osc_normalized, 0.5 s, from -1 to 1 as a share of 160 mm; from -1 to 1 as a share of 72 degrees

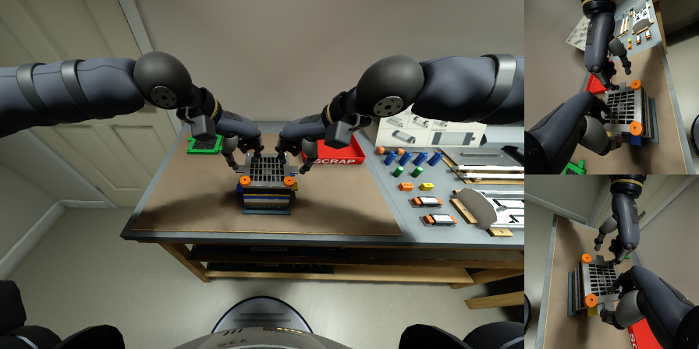R 423 -74 176, 1 1 -100, 61 80 1, 22, tips 15 21 124, 15 72 125, 6 43 74, -10 40 66, -22 38 59. L 435 40 174, 1 0 -100, -49 87 -1, 21, tips 15 -21 124, 15 -72 125, 6 -43 74, -10 -40 66, -22 -39 59. Base. Head 0 48. Camera 128 0 466, 67 0 -74, 0 -100 0

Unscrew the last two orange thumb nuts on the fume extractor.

[-0.155, 0.051, -0.011, 0.001, 0.002, -0.022, 0.55, 0.000, 0.000, 0.000, 0.000, 0.000, 0.000, 0.000, 0.000, 0.000, 0.000, 0.000, 0.000, 0.000, 0.000, 0.000, -0.205, -0.009, -0.007, 0.000, 0.002, 0.006, 0.55, 0.000, 0.000, 0.000, 0.000, 0.000, 0.000, 0.000, 0.000, 0.000, 0.000, 0.000, 0.000, 0.000, 0.000, 0.000, 0.000, 0.000, 0.000, 0.000, 0.000]
